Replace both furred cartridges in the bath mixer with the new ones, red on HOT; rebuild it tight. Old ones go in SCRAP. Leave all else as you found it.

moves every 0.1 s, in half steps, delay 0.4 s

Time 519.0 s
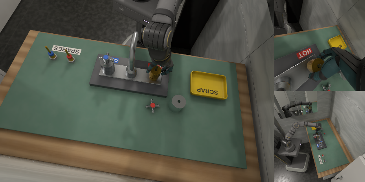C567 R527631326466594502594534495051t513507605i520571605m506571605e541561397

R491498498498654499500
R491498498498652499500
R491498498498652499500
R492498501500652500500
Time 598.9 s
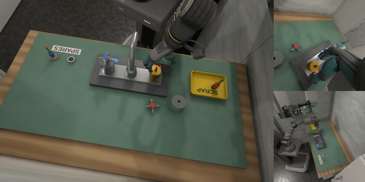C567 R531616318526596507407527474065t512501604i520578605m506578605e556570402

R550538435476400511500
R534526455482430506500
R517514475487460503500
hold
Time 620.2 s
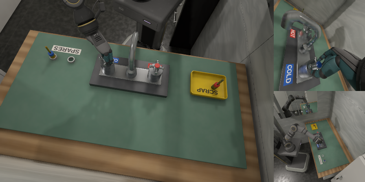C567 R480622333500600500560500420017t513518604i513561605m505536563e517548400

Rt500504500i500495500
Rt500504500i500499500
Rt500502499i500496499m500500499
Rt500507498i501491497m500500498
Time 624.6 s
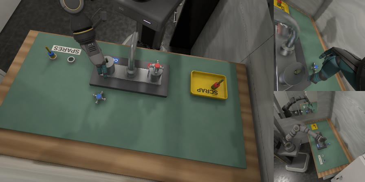C567 R478617325500600499543499410044t513501605i513578606m506537562e523551398

hold
hold
hold
Rm500500501
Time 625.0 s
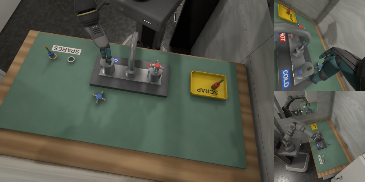C567 R480614333500600500544500410044t513501605i513578606m506537562e525547402

Rt500497500i502503500m499501510
Rt500493500i505508500m498512530
Rt500490499i506510499m499537540
Rt500492499i505507499m501549531
Rt500495499m502541513
Rm501522501
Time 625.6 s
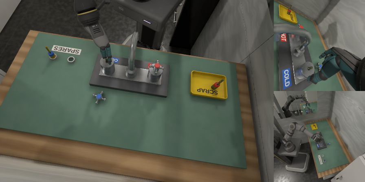C567 R480614333500600500544500410049t512498605i515582606m505537575e525547402

Ri501501500
hold
R499508502t500505501i500495501m500494500
R499524502t500509501i500489501m500489500
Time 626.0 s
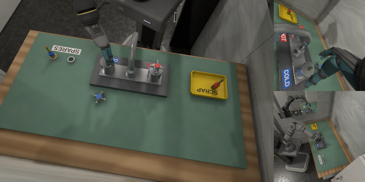C567 R480614333500600500544500410081t512490603i519589605m505587606e525547402

R497546500i500496500m500494500
R498564499t500506500i500500499m500495500
R498570499t500504500i500499499
R499564502t500504500i500499500m500497500
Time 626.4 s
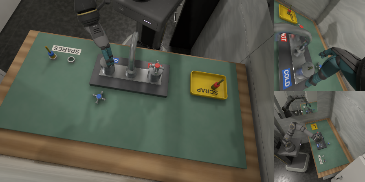C567 R480616333500600500544500410076t513494604i520583606m505583605e525547402

R499550502t500509501i500495501m500495500
R499536502t500500501i500498500m500499500
R499522502t500498500
hold
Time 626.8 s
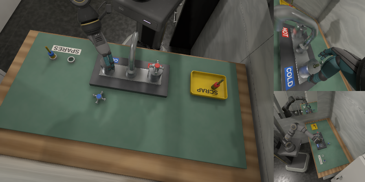C567 R480626333500600500544500410066t513501604i520580605m505578605e524551398

hold
hold
hold
R500500500t500505500i500495500m500494500
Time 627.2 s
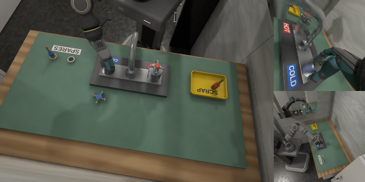C567 R480631333500600500544500410063t513502605i520577605m505577605e524552396

R500500500500498500500t500511500i500489500m500489500
Rt500512500i500489500m500488500
Rt500511500i500489500m500489500
Rt500501500i500501500m500499500
Rt500507500i500499500m500498499
Rt501513499i499497500m500496499
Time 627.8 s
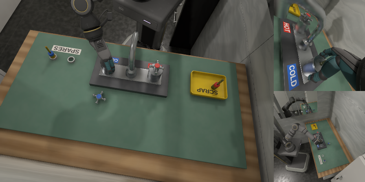C567 R480631333500600500544500410050t513507605i520570606m505570605e524553396

R498498499t501514498i499495499m500494498
R498484499t501514498i499493499m500492498
R498464499500502500500e499484517
R499438502
R499416502t500514499
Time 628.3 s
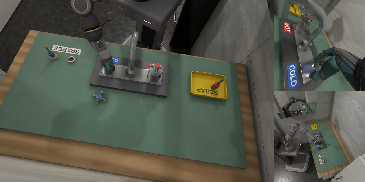C567 R480631333500600500545500411047t513509605i520569606m505569605e524553396

R499404502
R497402497
R486418491500502500500
R475438483500504500500
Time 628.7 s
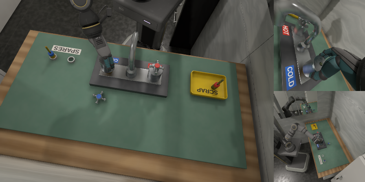C567 R480623333500600500544500410047t513509604i520568605m505569605e524549400

R457468470500506500500
R443498459500510500500
R425538447500512500500
R412574436500516500500
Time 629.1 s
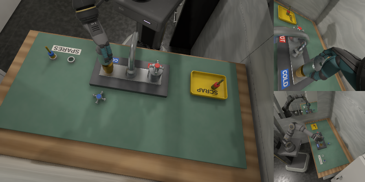C567 R479609332500600500543500410047t513509605i520568605m505569605e523546403

R402602428500516500500
R400618426498518499500
R412616436498514499500
R431604452498512499500
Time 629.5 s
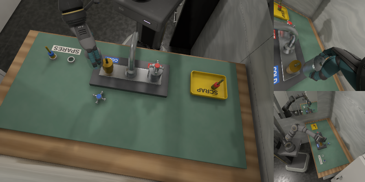C567 R468612324500600501538501407047t513509605i520568605m505569605e516554394

R457578470
R477554484
R489530494
R496514499
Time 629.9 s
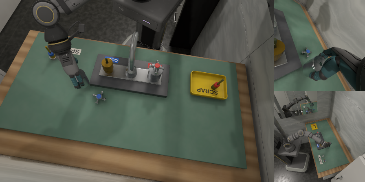C567 R454631313501600501530501405047t513509605i520568605m505569605e502570385

R499504502499502502500
hold
hold
hold
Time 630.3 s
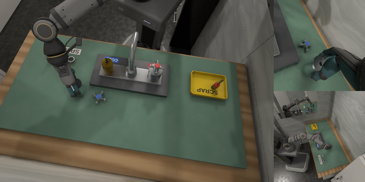C567 R451638311501600501528500404047t513509605i520568605m505568605e499576384

hold
R498502499500498500500t500507500i500497500m500496500
Rt501500500i500499500m500499500
Rt500499500i500501500m500501500
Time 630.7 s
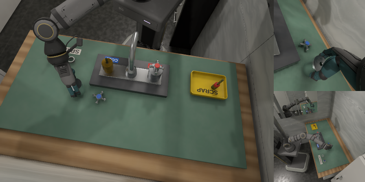C567 R451638311500600500527500404047t513509605i520568605m505568605e499575384

R499496502t500499500i500502500m500502500
R499472502500502500500t500499500i500503500m500503500
R502444504500512500500t500498500i500503500m500503500
R514426511504546501500t500494500i500507500m500507500
R528426520510586500500
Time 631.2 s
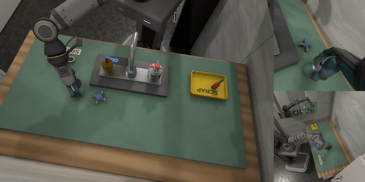C567 R451638311500600500528500404050t513507605i520569605m505570605e499576384

R537440527514620499500
R542456531514638496500i500502500
R540468533512646494500
R542474534512648494500m501500500
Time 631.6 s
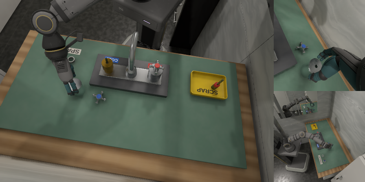C567 R452629312500600503508503400061t513502605i520576605m505576605e507569385

R542476534512648492500
R541478536509648489500e545548493
R539478537507650488500e514524496
R540480540504650488500e492508494
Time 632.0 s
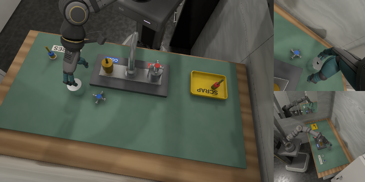C567 R460623318509599508436512424064t513501605i520578605m505577605e529569387

R540480540501650486500e478500492
R541482541499650486500e472498493
R543482543496650486500e471486497
R546486542492648488500e477474502
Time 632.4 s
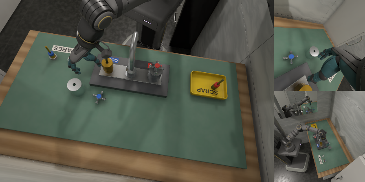C567 R467619323520598500402520496064t513501605i520578605m506577605e534574386

R545498539490642490500e489476507
R542516537491632492500e500476510
R533546527494596495500e506490505
R519570515497558497500
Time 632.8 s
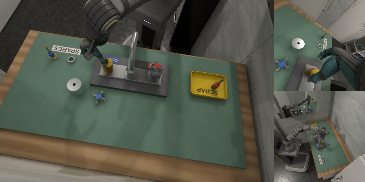C567 R475616329517596476441530575064t513501605i520578605m506577605e530572386

R508576506
R502566504
R499548502
R499534502
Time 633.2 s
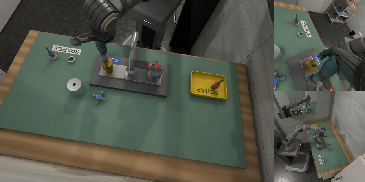C567 R480622333505594466484534593064t513501605i520578605m506577605e531570387

R499520502
hold
hold
hold
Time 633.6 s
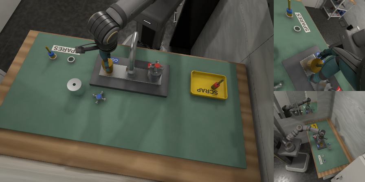C567 R480631333504594466488534593064t513501605i520578605m506577605e532573386

hold
R497498500t500505500i500495500m500494500
Rt500510500i500489500m500489500
Rt500511500i500488500m500488500
R497498500498498499500t500510500i500489500m500488500
Rt500510500i500495500m500495500
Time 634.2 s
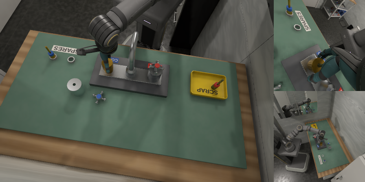C567 R480632333504594466488534593064t513501605i520578605m506577605e533574386

R497500500498494499500t500501500i500499500m500499500
R498500499500492500500t500509499i499495499m499495498
R497500500500486500500t501516497i499491498m499491497
R496500499500458500500t501518496i499490498m500490497
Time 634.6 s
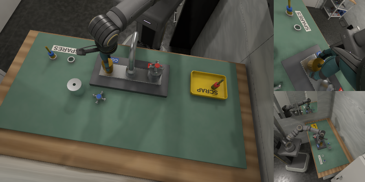C567 R480632333504594466488534593042t513511605i520566606m506566606e533573386

R496498499500424500500t501520495i499488498m500488497
R494498498500390500500
R493498497498366499500t500519496
R494498495498354499500m500487497
